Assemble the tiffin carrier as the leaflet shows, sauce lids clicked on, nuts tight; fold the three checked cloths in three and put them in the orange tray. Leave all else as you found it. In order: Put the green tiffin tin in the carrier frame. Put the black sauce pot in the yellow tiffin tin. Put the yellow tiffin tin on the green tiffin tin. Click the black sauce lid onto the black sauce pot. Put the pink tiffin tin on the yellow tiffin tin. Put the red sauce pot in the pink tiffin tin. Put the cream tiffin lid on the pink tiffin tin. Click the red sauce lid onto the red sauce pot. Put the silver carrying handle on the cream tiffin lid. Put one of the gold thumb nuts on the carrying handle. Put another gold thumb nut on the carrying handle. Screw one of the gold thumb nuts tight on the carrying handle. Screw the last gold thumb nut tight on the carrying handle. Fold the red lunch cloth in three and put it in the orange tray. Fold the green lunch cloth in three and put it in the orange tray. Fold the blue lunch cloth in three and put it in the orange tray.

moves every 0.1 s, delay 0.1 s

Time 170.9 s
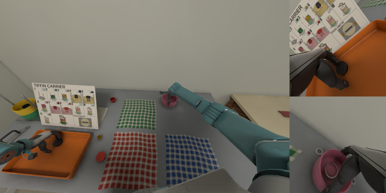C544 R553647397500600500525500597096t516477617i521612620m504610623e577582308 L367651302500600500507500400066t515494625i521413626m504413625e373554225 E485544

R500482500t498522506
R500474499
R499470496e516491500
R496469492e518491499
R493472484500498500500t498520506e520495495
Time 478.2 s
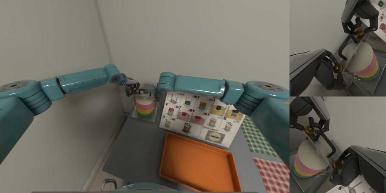C546 R520609354500600500501500600013t517527606i518565608m506545564e588555300 L483610364500600500444500417020t518477606i517429608m506456574e413553298 E500546

Lt500493499i501508499
Lt498494499i501508499
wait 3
Lt498495499i502505498
hold
Lt497495499i502505498
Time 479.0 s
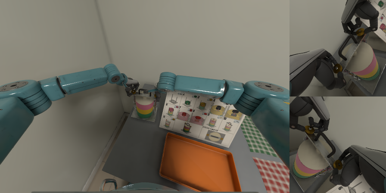C546 R520609354500600500501500600013t517527606i518565608m506545564e587555300 L483610364500600500444500417014t518474607i518434608m506456574e413553299 E500546

Li502505498
Lt497495498
Lt498500500i502500500
Lt498501500i501497500
Lt498503500i501495500
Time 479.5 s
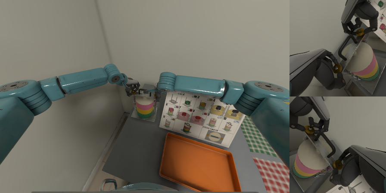C546 R520609354500600500501500600013t517527606i518565608m506545564e587555300 L483610364500600500444500417015t516474607i520433608m506456574e413553299 E500546

Li500496499
Lt501502499i498498499
Lt503501500i496499500
Lt504501500
L500499500t504499500i498501501
